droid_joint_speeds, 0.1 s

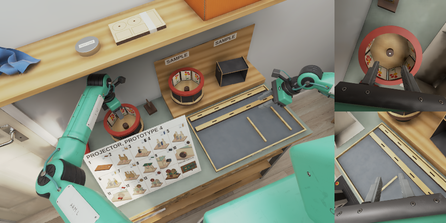R joints 14 65 -30 115 -102 56 -30, 509 -305 174, 30 50 -81, 86 -50 1, 38. L joints 68 36 -71 67 -108 88 -42, 723 304 191, 0 -1 -100, -94 -33 1, 50. Torso joints 825. Base. Camera 112 181 958, 56 -10 -82, -35 -93 -13

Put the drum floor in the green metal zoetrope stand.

done
